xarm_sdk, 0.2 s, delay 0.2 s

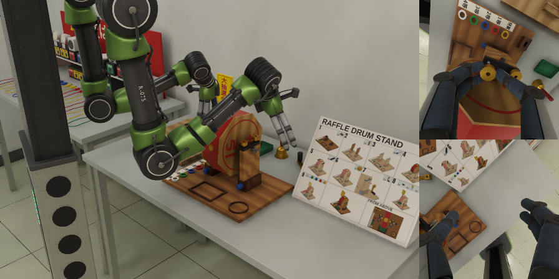R 516 -217 323, 34 -13 -93, -34 -94 1, 101, tips 0 -60 145, 12 58 147, -12 58 147. L 463 172 239, 0 0 -100, 82 57 0, 15, tips 0 17 145, 12 -16 146, -12 -15 146. Base. Camera -217 -1250 905, 39 82 -43, 90 -44 -3
right.set_servo_cartesian([516.1, -217.2, 322.8, 179.6, -21.4, -19.6])
right.set_gripper_position(682)
right.move_thumb(0.0, -59.7, 145.5)
right.move_index(11.5, 58.4, 146.6)
right.move_middle(-11.5, 58.5, 146.5)
left.set_servo_cartesian([463.3, 172.1, 239.1, -179.8, 0.0, 124.8])
left.set_gripper_position(104)
left.move_thumb(0.0, 17.1, 145.2)
left.move_index(11.5, -16.3, 146.4)
left.move_middle(-11.5, -14.6, 146.3)
base.move(0.0, 0.0, 0.0)

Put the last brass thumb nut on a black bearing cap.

right.set_gripper_position(686)
right.move_index(11.5, 58.7, 146.5)
right.move_middle(-11.5, 58.8, 146.4)
left.set_servo_cartesian([463.6, 172.6, 227.5, -179.8, 0.0, 124.8])
left.set_gripper_position(4)
left.move_thumb(0.0, 9.4, 142.8)
left.move_index(11.5, -8.5, 143.5)
left.move_middle(-11.5, -8.6, 144.2)
